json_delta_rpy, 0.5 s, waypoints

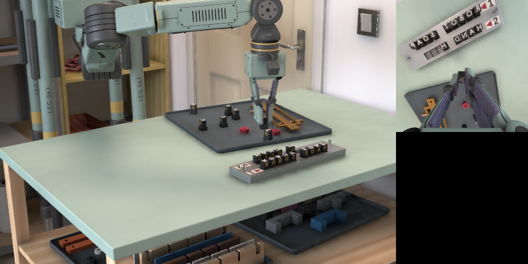R 710 252 96, -1 0 -100, -25 -97 1, 12. Base. Camera 2009 -461 534, -88 37 -31, 39 92 -2

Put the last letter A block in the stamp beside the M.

{"arm": {"position": {"x": 55.1, "y": 37.4, "z": -10.0}, "rotation": {"roll": 0.0, "pitch": -0.2, "yaw": -49.8}, "grip": 0.06}, "base": {"forward": -0.4, "left": 0.4, "turn_left": 0.0}}
